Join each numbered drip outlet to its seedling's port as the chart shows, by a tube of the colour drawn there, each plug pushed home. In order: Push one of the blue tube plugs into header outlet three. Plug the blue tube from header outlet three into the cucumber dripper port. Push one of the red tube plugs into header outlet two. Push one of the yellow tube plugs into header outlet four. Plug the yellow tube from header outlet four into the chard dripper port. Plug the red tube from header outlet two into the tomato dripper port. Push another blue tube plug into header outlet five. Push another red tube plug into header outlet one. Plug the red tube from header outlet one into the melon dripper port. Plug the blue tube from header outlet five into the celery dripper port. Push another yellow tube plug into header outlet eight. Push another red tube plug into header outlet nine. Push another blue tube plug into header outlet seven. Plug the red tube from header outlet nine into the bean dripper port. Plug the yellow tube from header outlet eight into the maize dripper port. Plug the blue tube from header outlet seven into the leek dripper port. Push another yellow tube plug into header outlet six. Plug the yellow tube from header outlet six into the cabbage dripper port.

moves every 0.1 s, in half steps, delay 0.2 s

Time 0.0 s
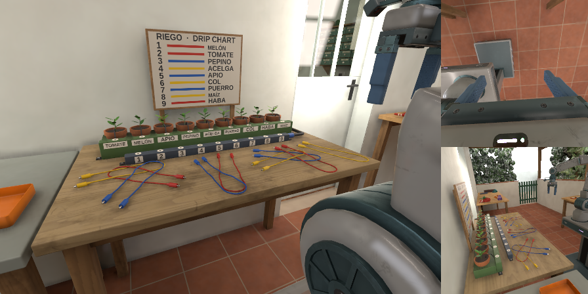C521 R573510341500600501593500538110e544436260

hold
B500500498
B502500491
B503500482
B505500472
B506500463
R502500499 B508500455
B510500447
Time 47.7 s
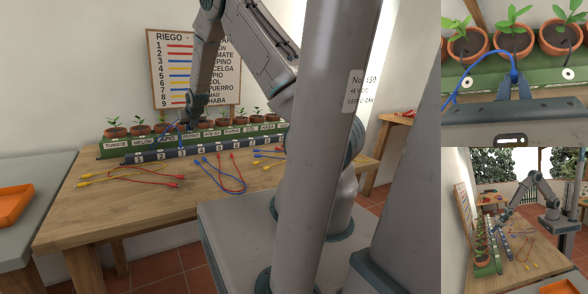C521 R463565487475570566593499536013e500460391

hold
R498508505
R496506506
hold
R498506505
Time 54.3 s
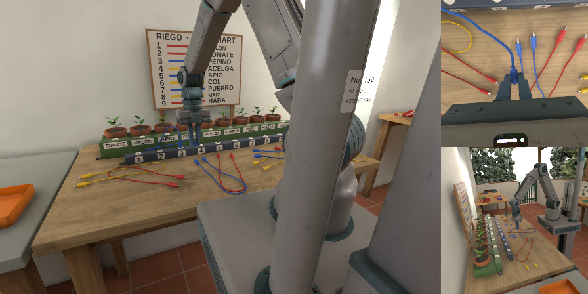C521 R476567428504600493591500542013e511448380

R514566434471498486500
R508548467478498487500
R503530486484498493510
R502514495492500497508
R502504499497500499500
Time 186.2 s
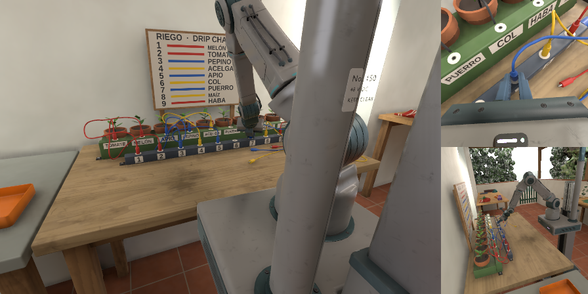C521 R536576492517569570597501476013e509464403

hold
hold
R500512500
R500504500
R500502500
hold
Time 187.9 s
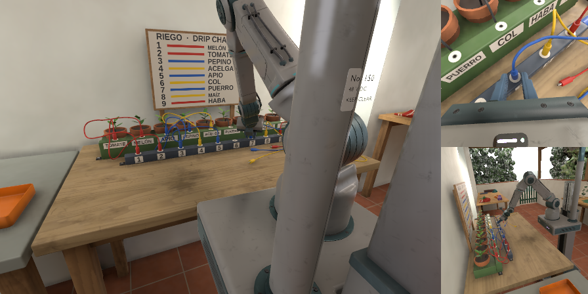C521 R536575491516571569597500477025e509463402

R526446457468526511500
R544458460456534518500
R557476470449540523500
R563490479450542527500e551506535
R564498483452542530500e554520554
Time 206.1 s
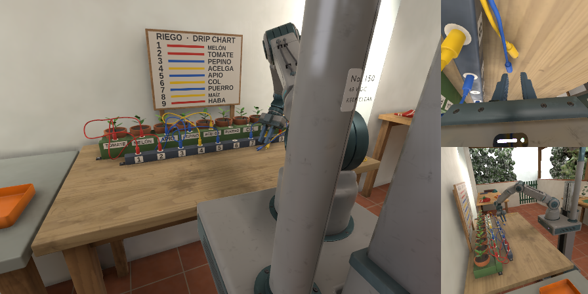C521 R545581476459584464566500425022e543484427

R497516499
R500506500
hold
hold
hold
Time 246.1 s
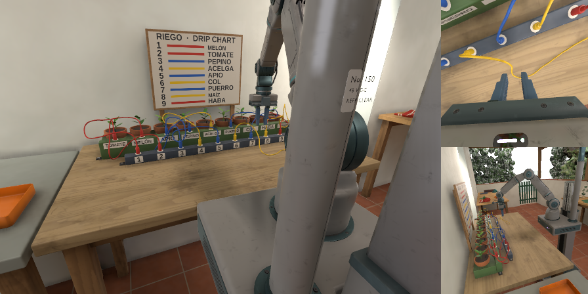C521 R548558478502600491598500520024e544459408

R571500506468452485500
R571500506472448483500
R571502506477444481500
R571500506479440480500
R569498506483436479500
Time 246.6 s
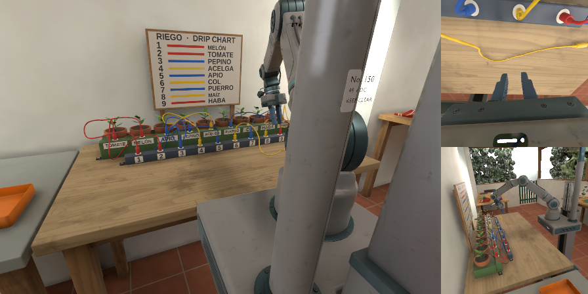C521 R567558480524592468580500560024e546470418

R570500508487434477500
R570502508492430480500
R572504507494426481500
R573518505497424482500
R569536506500420483500
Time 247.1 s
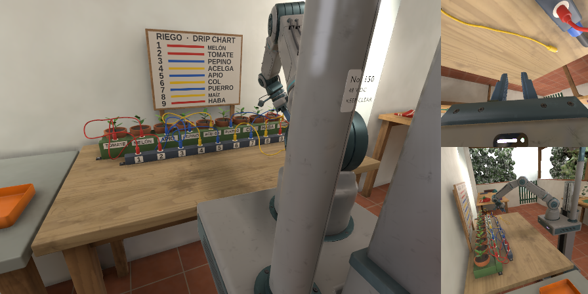C521 R586559482556581481532500595024e545467416

R556554505503420486500
R541562505504420490500
R522556502504430494500
R507542497503446497500
R498524496502468499500
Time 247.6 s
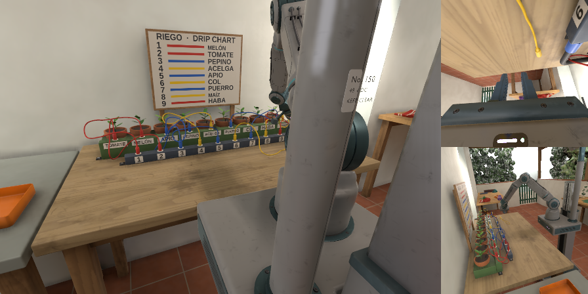C521 R601570484565571526463500593024e542463412

R496510495
R499502498
R500500500500500500500
hold
R503504512
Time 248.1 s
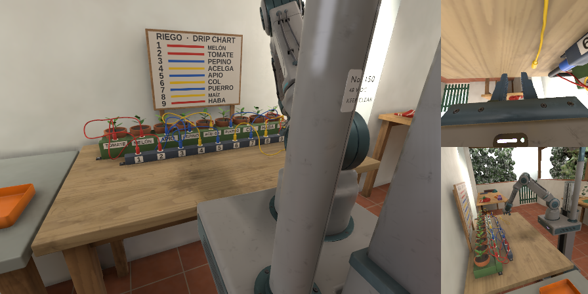C521 R601574483559570539446499584024e538464413

R508510531
R511520549
R515526559
R516530560
R515532559
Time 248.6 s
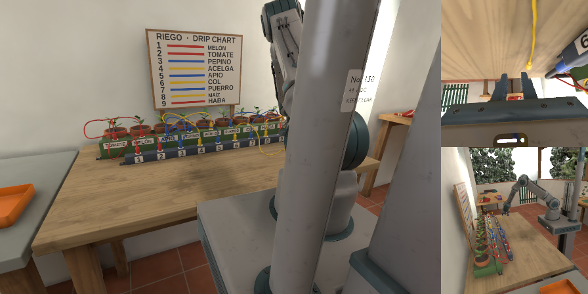C521 R603578492560570539446500584024e541470418

R510530546
R507528527500498500500
R503522512
R502514504
R500508500
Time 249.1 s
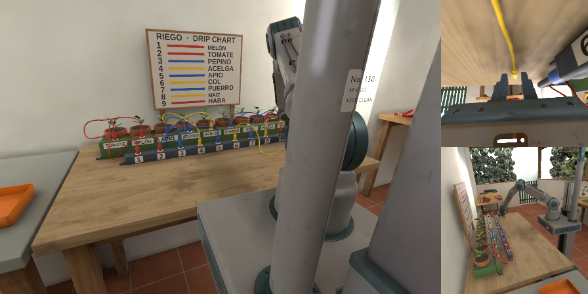C521 R606585502559571539445500584024e545480425

R500502500
hold
hold
R500502500500500500476
hold
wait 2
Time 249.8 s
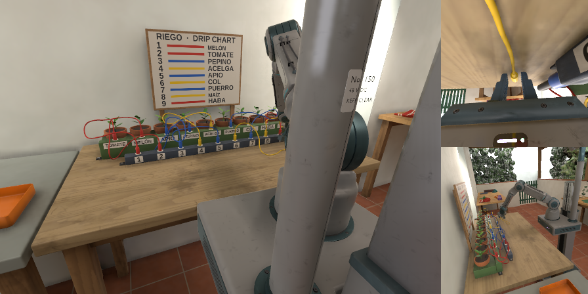C521 R606586502559570539445499584024e545480425

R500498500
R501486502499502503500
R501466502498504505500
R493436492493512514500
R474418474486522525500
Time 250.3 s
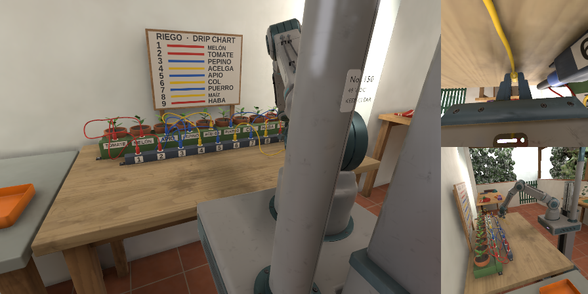C521 R606583503559571538446499584012e547478424

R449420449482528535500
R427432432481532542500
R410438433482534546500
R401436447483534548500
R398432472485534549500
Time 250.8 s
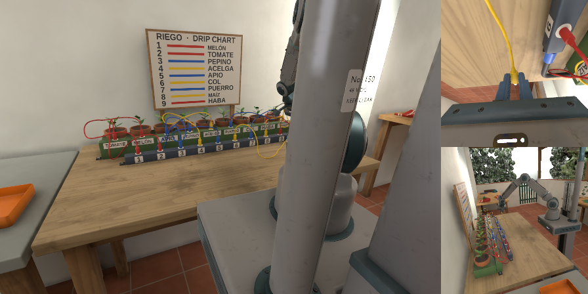C521 R592564490540590515469498595012e561462409

R395428495490534549500
R396426516494534548500
R398428531496534549500
R398436546499536550500
R399448558502536549500
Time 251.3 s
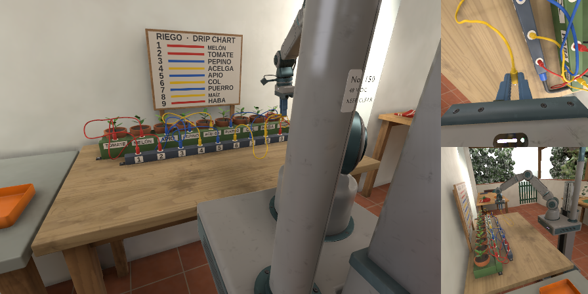C521 R566546490501600501499499600012e564459405

R402472572504534548500
R409500584509534548500
R425536591513534549500
R442562586515536548500
R463584563518536544500
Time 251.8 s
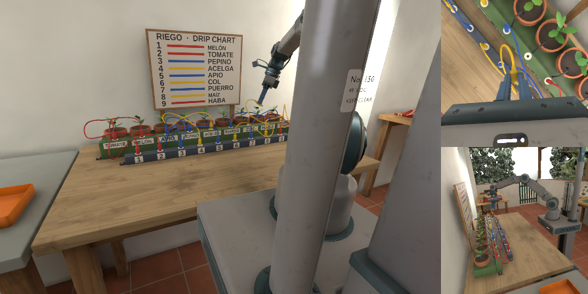C521 R542541509461591512529499596012e567470415

R481590538519534542500
R494572511517528532500
R502546499513520521500
R500522496506510510500
hold
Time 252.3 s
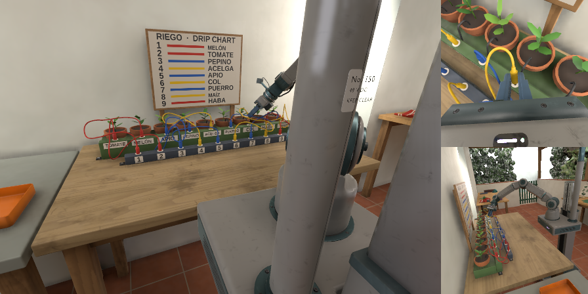C521 R537559517441572537553499585012e581479417

hold
hold
R501488497
R501470493498500496500
R511452474494502490500
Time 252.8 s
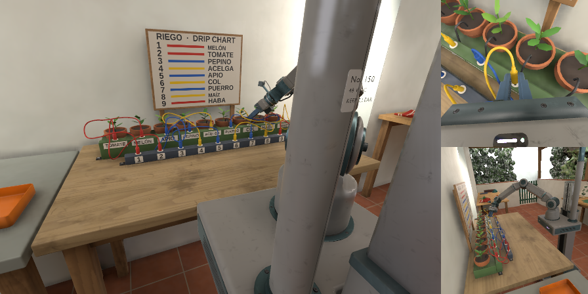C521 R537559517440571538554500584012e582479416

R521444451485504480500
R536456423480504472500
R546480400478504466500
R551506386474504463500
R554526383474506463500
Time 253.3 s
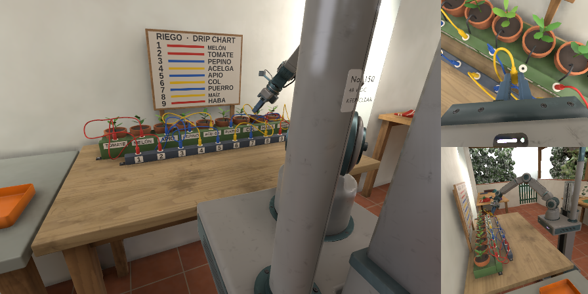C521 R542549505453583532556500583012e575466408

R555550385472506464500
R557568384472504464500
R556580382472504462500
R554582383472506462500
R552582384472506464500
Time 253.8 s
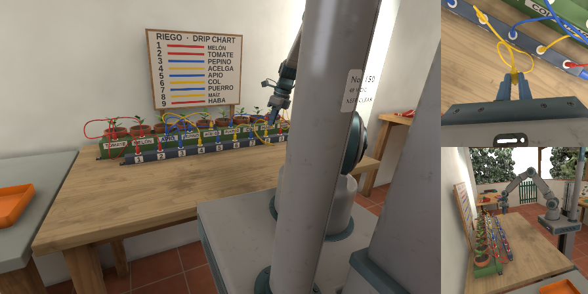C521 R556560475484598513559500580012e565452396

R552584388470504464500
R542580407470504464500
R531570433471504466500
R517550463478504472500
R508532484485502480510
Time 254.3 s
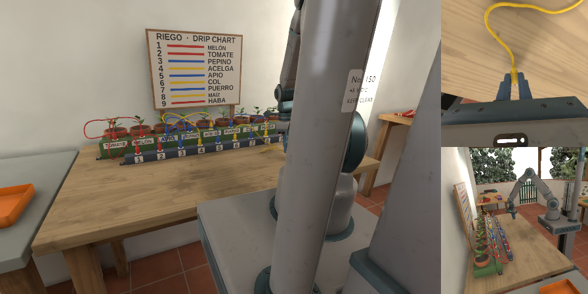C521 R569582447517597486563500577012e552455403

R502516495491502489508
hold
hold
R500500500500498500512
hold
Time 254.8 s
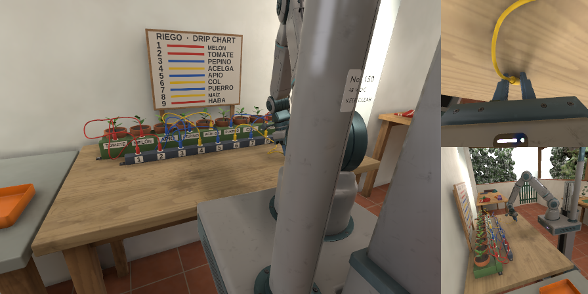C521 R570587445526594478565500576020e547459408

hold
hold
hold
hold
hold
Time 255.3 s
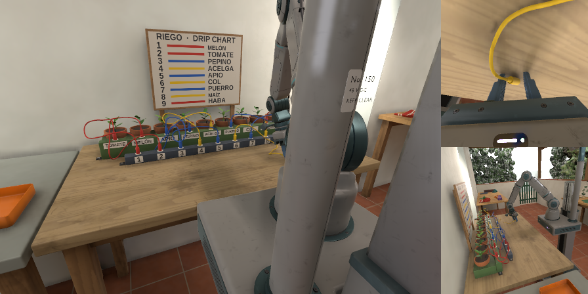C521 R570587445526594478564500577032e547459408

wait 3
R502498499500484500496
R503496497499464498500
R502494495498452496500
R502496495498448496500
R503496497498456496500
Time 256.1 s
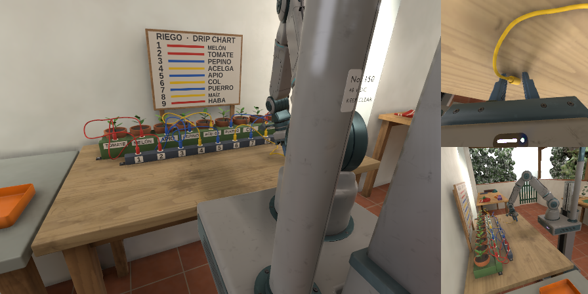C521 R571586445530594483551500586028e546457406

R503496497499470498500
R501498497499484498500
R500500500
R498500501500500500500
hold
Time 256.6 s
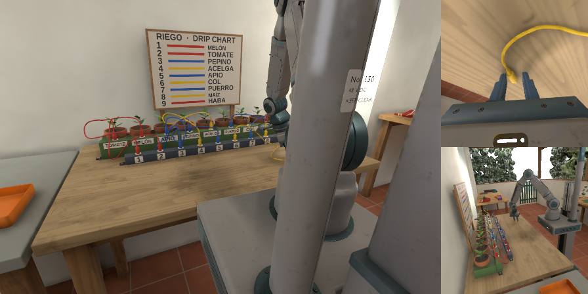C521 R571585444536593491525500597028e544455404

hold
hold
hold
R503496497497490482496
R504492494493478462500e431516511
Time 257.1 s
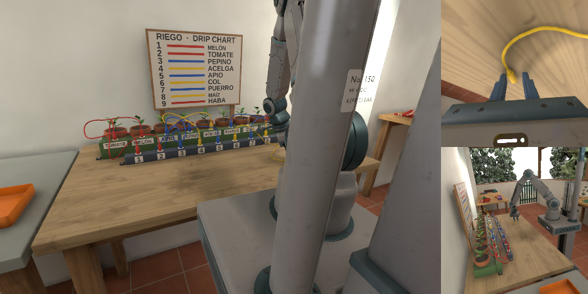C521 R571585444536593491524500597028e544455404

R500494496492472449500e405528517
R504500494495474450500
R503502497496480463500
R501504497498488479500
R502508499501496491500
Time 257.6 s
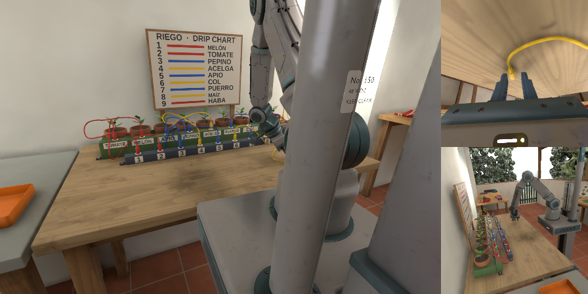C521 R572585443566575497506499600024e524462407

R502512499
R500508500
hold
hold
R502502495500502500500
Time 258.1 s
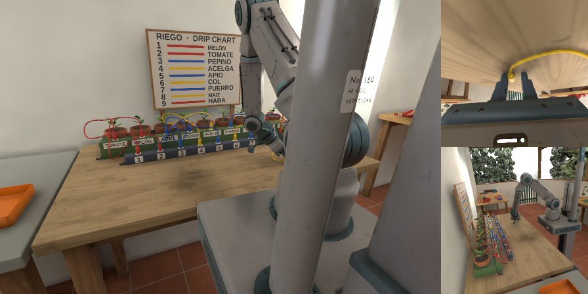C521 R572586442571571499503499600024e521464409

R502504488500506500500
hold
hold
hold
R501504491
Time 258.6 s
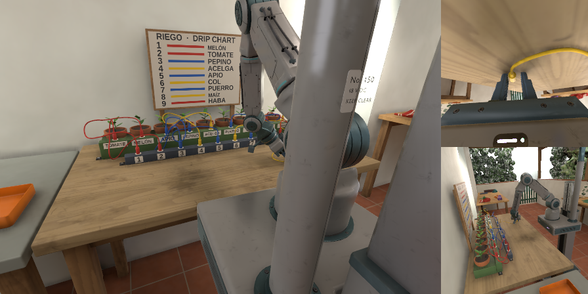C521 R572586442571571497505499600023e521464409

R501504487498502501477
hold
hold
hold
R503502501
